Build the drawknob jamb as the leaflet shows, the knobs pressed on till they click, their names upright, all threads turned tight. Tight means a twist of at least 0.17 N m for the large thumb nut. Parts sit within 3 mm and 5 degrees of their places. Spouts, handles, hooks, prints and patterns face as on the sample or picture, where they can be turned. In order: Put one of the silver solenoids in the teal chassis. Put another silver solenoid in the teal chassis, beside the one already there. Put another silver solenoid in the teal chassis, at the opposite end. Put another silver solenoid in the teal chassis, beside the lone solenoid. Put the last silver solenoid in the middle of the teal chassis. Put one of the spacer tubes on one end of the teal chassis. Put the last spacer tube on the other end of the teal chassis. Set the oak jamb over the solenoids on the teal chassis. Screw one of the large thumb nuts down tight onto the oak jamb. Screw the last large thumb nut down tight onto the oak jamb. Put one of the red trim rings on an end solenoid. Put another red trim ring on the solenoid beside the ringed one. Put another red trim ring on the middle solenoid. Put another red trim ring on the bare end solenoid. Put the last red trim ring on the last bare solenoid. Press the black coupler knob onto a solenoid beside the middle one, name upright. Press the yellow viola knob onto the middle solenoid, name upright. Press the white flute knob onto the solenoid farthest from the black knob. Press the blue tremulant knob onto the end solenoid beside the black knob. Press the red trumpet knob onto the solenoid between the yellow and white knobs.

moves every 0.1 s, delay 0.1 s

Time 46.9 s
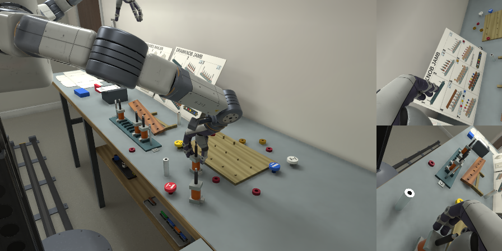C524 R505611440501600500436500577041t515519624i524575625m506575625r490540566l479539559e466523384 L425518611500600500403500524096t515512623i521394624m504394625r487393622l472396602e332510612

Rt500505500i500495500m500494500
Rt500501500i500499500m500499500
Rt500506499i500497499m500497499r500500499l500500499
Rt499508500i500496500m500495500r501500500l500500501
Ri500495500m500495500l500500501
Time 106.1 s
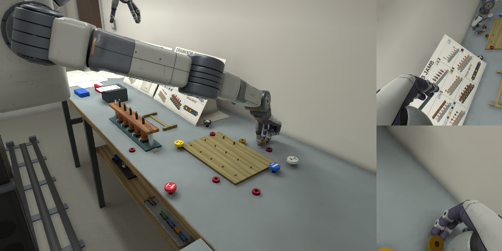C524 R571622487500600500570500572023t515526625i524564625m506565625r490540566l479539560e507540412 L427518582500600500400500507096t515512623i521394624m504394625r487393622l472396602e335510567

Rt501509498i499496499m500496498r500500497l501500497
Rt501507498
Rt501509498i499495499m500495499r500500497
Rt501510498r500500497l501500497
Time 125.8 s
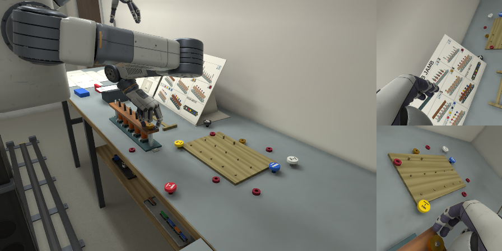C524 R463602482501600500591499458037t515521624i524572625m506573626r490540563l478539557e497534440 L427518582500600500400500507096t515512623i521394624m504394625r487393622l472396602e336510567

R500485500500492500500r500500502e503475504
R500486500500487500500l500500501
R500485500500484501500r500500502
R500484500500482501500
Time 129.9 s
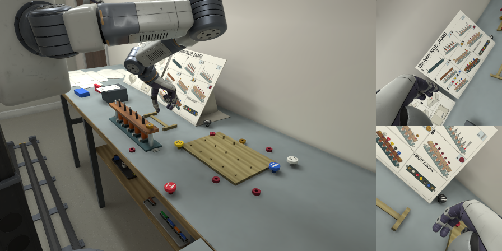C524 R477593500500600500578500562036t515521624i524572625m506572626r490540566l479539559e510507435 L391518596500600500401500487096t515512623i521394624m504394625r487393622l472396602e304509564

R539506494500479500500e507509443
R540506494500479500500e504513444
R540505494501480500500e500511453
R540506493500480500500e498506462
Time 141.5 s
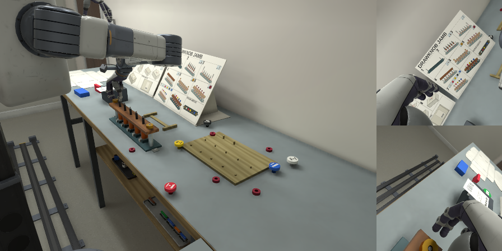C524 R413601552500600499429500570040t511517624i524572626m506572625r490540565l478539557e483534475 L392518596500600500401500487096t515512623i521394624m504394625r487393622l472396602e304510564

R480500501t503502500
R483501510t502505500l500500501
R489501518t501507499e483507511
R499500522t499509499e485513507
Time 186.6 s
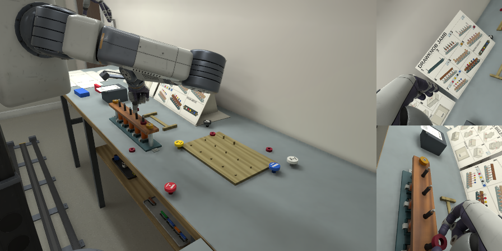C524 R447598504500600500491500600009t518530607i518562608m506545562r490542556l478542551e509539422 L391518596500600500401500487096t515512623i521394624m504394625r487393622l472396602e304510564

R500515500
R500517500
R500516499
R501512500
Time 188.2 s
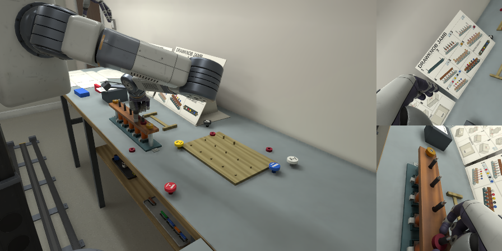C524 R447606504500600500490500599019t517523608i517569608m506545563r490541558l478541551e507544421 L391518596500600500401500487096t515512623i521394624m504394625r487393622l472396602e304510564

R500494500t500500499i500501500m500497509l501498504
R500484500m500499508l501498503
R506472499m500501507r500500502l501498503e507480497
R515464496m500502502r500500502l500500502e509471490
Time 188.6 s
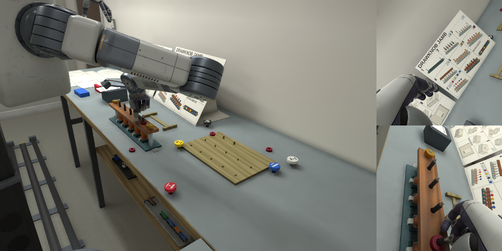C524 R448604504500600500490500599019t517523607i517571608m506542574r490540564l479539556e508543421 L391518596500600500401500487096t515512623i521394624m504394625r487393622l472396602e304510564

R530466493500501500500m500501498e510468476
R543477490500503500500l500500501e508473464
R554490488500505500500l500500501e504478458
R557500487500505500500r500500501l500500501
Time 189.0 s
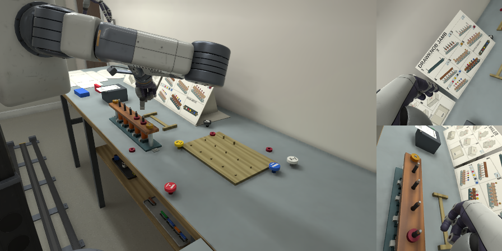C524 R457592502500600500491500600020t517522607i517571608m506544575r490540565l479539558e511532413 L391518597500600500401500487096t515512623i521394624m504394625r487393622l472396602e304510564

R558506487500505500500
R557510487500505500500
R557512487500505500500
R556513487500504500500
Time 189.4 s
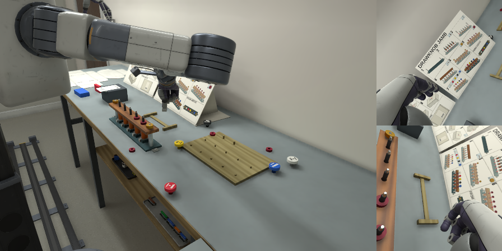C524 R479593497500600500498500600020t517522607i517571608m506544574r490540566l479539559e510527397 L391518596500600500401500487096t515512623i521394624m504394625r487393622l472396602e304510564

R557513487500505500500
R556513487500505500500e497493486
R556513487500505500500
R557512487500505500500
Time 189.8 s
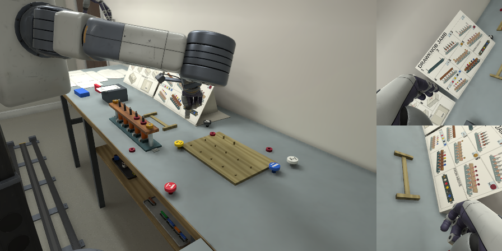C524 R504599491500600500505500600020t517522607i517571608m506544574r490540566l479539559e508524388 L391518596500600500401500487096t515512623i521394624m504394625r487393622l472396602e304510564

R556513487500505500500
R557513487500505499500
R556513487500505499500
R556512487500505499500
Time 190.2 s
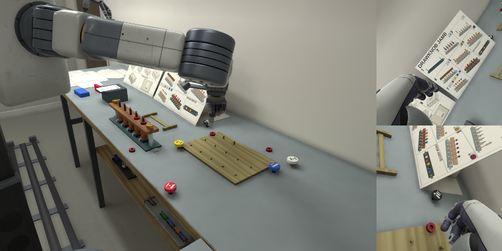C524 R526604485500600500512500599020t517522607i517571608m506544574r490540566l479539559e508525388 L391518596500600500401500487096t515512623i521394624m504394625r487393622l472396602e304510564

R556512488500505500500
R556513488500504500500
R556513488500504500500
R557514487500505499500e502513519
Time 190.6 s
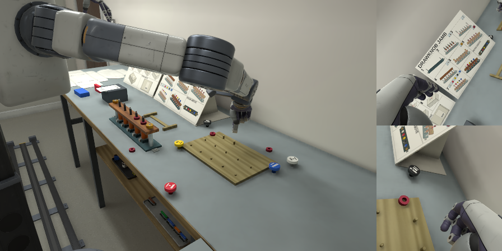C524 R544608481499600500518500598020t517522607i517571608m506544574r490540566l479539559e508528390 L391518596500600500401500487096t515512623i521394624m504394625r487393622l472396602e304510564

R555515487500505499500e502515524
R553516488500504499500e501518530
R543518490500503499500
R531521493
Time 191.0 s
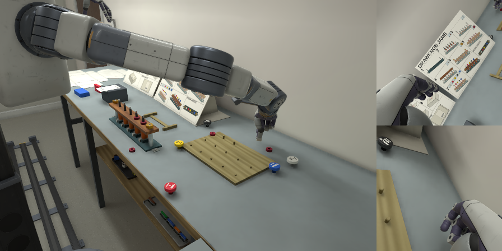C524 R566614476499600500523500597020t517522607i517571608m506544574r490540566l479539559e509534399 L391518596500600500401500487096t515512623i521394624m504394625r487393622l472396602e304510564

R518518496
R508510498
R502503499
hold
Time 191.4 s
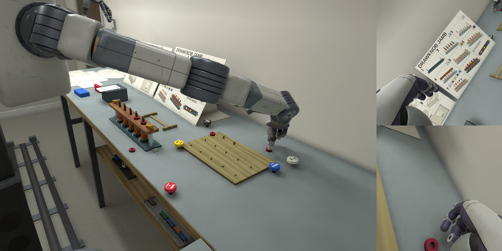C524 R574620474500600500525500597020t517522607i517571608m506544574r490540566l479539559e508541409 L391518597500600500401500487096t515512623i521394624m504394625r487393622l472396602e304510564

hold
R500507500500501501500
R500514500
R499518500
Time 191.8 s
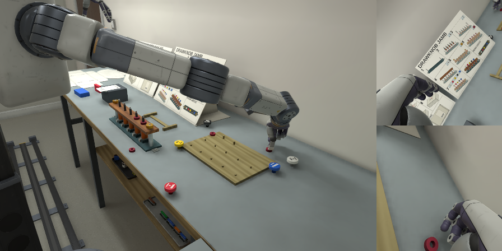C524 R574622474500600500525500597020t517522607i517571608m506544574r490540566l479539559e508542411 L391518596500600500401500487096t515512623i521394624m504394625r487393622l472396602e304510564

R500515500
R500509500
hold
hold
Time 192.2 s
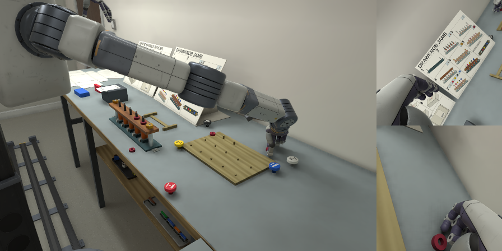C524 R574627474499600500526500597020t517522607i517571608m506544574r490540566l479539559e507545413 L391518596500600500401500487096t515512623i521394624m504394625r487393622l472396602e304510564

hold
Rt500505500i501490500
R500500500500499500500
Ri500495500
R500500500500500500500i500497500
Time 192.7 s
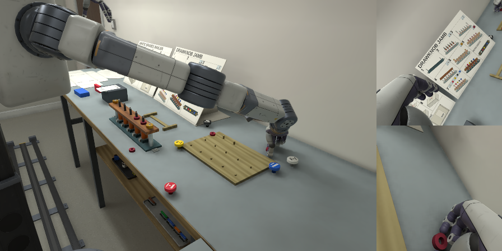C524 R574627474499600500525500597012t517526607i518563608m506544574r490540566l479539559e507545413 L391518596500600500401500487096t515512623i521394624m504394625r487393622l472396602e304510564

Rt500498499i500498499
Rt500500499i501496498m500500499r500500498l500500499
Rt500503498i501494497m500500497r500500497l501500497
Rt500503499i500497499
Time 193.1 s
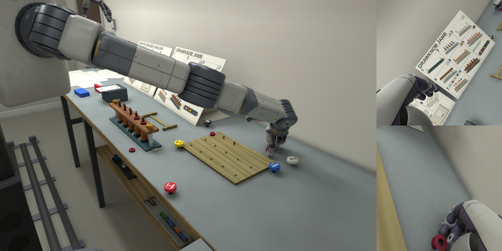C524 R574627474499600500525500597012t517525606i518562607m506544574r490540566l479539559e507545413 L391518596500600500401500487096t515512623i521394624m504394625r487393622l472396602e304510564

R500500500500499500500i500497500m500500497r500500497
Rm500500497r500500497l500500498
Rt500502500i501495499m500500497l500500498
Ri501495498m500500497r500500497l500501498
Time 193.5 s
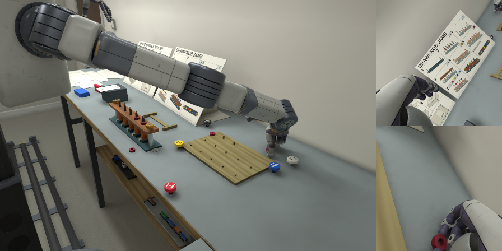C524 R574627474499600500524500597010t517527606i518562608m507544570r491540562l479539556e507545414 L391518596500600500401500487096t515512623i521394624m504394625r487393622l472396602e304510564

R500497500t500503499m500500497r500500497l500501498
R499490500i501494498m500500497
R493484503i501494497m500500497r499501498l500501498
R480481506m500501498
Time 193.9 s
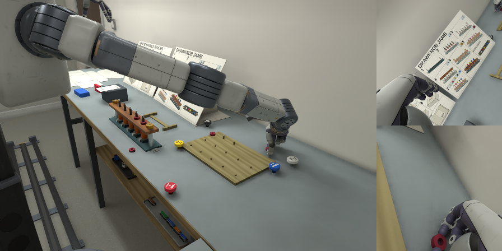C524 R574625474499600500524500597009t518528606i518562609m507544566r491540559l479540553e507544412 L391518596500600500401500487096t515512623i521394624m504394625r487393622l472396602e304510564

R465481510m500501498l500501499e505474464
R453481513r500501499l500501499
R446483516t499503498i501493496
R443484517i501492496m500500499r500501499
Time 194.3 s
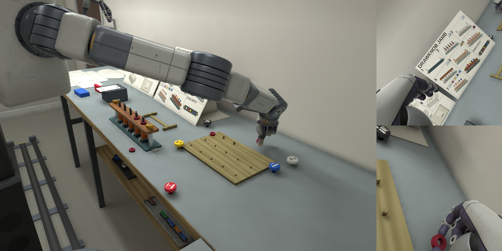C524 R561617478500600500525500597010t518529606i518562609m507545564r490541557l478541552e509533397 L391518596500600500401500487096t515512623i521394624m504394625r487393622l472396602e304510564

R442485518t499504498r500501499
R443485517
R442485518i502491496r500501499e501483494
R443485517
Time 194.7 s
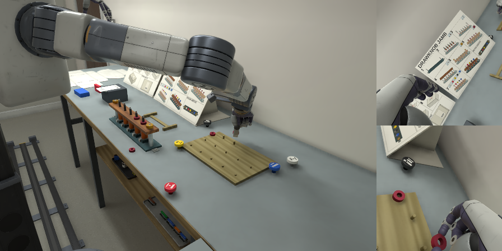C524 R541612484500600500524500597009t518529607i518562609m507545563r490542557l478541551e509527393 L391518596500600500401500487096t515512623i521394624m504394625r487393622l472396602e304510564

R443486517
R444487517
R444486517
R445486517
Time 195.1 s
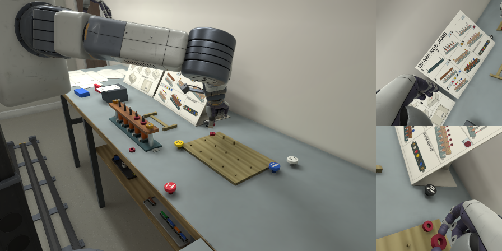C524 R519607491500600500524500597009t518529607i518562609m507545563r490543556l478541551e509524392 L391518596500600500401500487096t515512623i521394624m504394625r487393622l472396602e304510564

R444485517
R444486517e503506519
R444486517e504504524
R444486517
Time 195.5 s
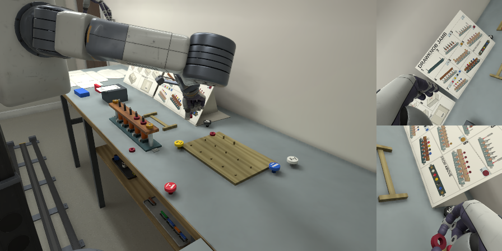C524 R495600498500600500525500597009t518529607i518562609m507545563r490543556l478541551e510527399 L391518596500600500401500487096t515512623i521394624m504394625r487393622l472396602e304510564

R445486517
R445486517
R444486517
R443487516e497509548
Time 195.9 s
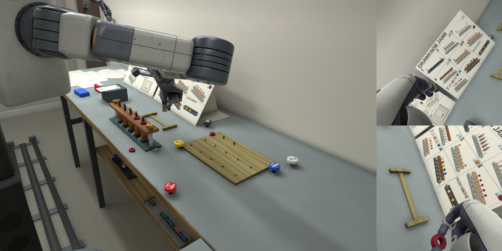C524 R477595504500600500525500597009t518529607i518562609m507545563r490543556l478541551e511530409 L391518596500600500401500487096t515512623i521394624m504394625r487393622l472396602e304510564

R443489516e493509553
R444490517e489510556
R446495516e485512555
R452503515
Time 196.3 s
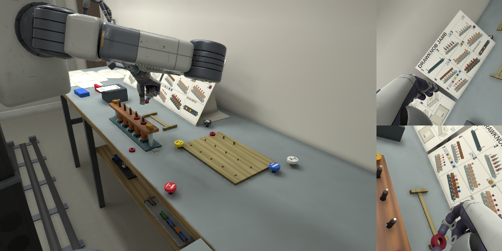C524 R455591511499600500525500597009t518529607i518562609m507545563r490543556l478541551e509534428 L391518596500600500401500487096t515512623i521394624m504394625r487393622l472396602e304510564

R463511511
R479516506500501500500
R491515502
R499509500
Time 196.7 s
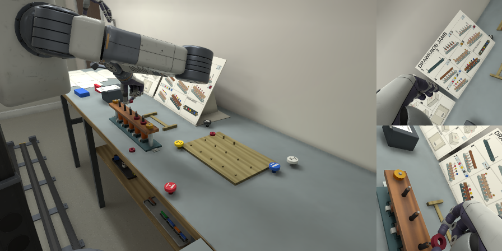C524 R440594515499600500525500597009t518529607i518562609m507545563r490543556l478541551e503540444 L391518597500600500401500487096t515512623i521394624m504394625r487393622l472396602e304510564

hold
hold
hold
R500502501502500499500
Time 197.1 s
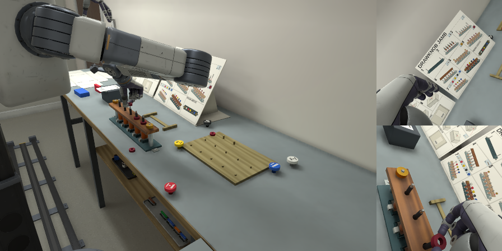C524 R439596515499600500525500597009t518529607i518562609m507545563r490543556l478541551e502542444 L391518596500600500401500487096t515512623i521394624m504394625r487393622l472396602e304510564

R501504501503500498500
R501506500503500498500
R501506500
R500508500t499503498i502490494
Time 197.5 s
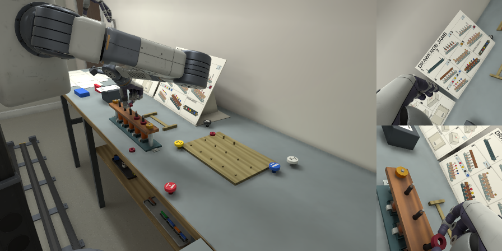C524 R440597516502600504525496597009t518529607i518562609m507545563r490543556l478541551e502543443 L391518596500600500401500487096t515512623i521394624m504394625r487393622l472396602e304510564

R500511500
R500515500e498505499
R500518500
R500516500
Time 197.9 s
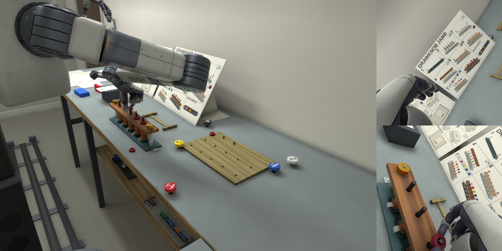C524 R440601516502600504525496597009t518529607i519562609m507545563r490543556l478541551e501545442 L391518596500600500401500487096t515512623i521394624m504394625r487393622l472396602e304510564

R500513500
hold
hold
R500500500
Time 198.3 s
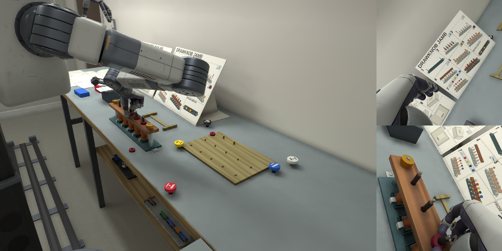C524 R440606516502600504525496597009t518529607i519562609m507545563r490543556l478541551e501547442 L391518596500600500401500487096t515512623i521394624m504394625r487393622l472396602e304510564

hold
hold
R500500500500499500500t499501499i500495497
Rt500500501i500499500
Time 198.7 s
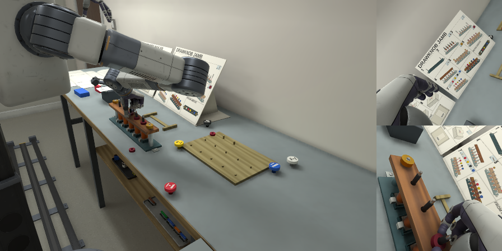C524 R440606516502600504525496597009t518529607i519562609m507545563r490543556l478541551e501547442 L391518596500600500401500487096t515512623i521394624m504394625r487393622l472396602e304510564

R500500500500499500500t500498500i500502500
Rt499495500i500504500
Rt499492500i499509499m500499503r500499502l500499502
Rm500500506r500498504l500499504
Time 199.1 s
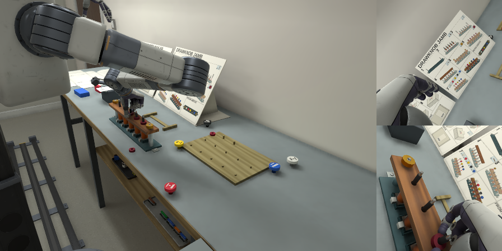C524 R440606516502600504524496597013t518527607i519564609m507545563r490543556l478541551e501547442 L391518596500600500401500487096t515512623i521394624m504394625r487393622l472396602e304510564

Rt500498499i499505499m500500506r500499503l500499503
Rt500501499i499501499m500500506r500499506l501499505
R500494500m500500505
R500484500m500499505r500499505l501499504
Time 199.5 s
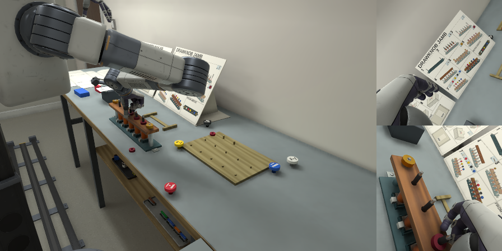C524 R440606516502600504524496597021t517522607i518572608m507544569r490541560l478540555e501547442 L391518596500600500401500487096t515512623i521394624m504394625r487393622l472396602e304510564

R506472499500499500500r500500502l500500502
R517465498500498500500r500500502e515472490
R532469496500495500500r500500501l500500501
R546480493499490500500
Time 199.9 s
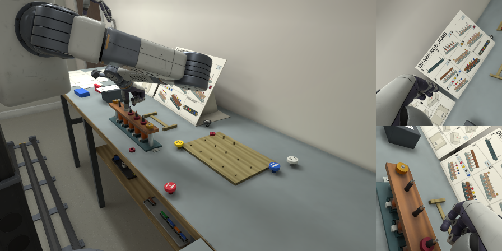C524 R444596515502600504522496597019t517523606i517571607m507543574r490541565l478539559e506538438 L391518597500600500401500487096t515512623i521394624m504394625r487393622l472396602e304510564

R555495491499487500500
R559505491499486501500
R559512491499486501500e510477453
R557516492499486500500e506478465
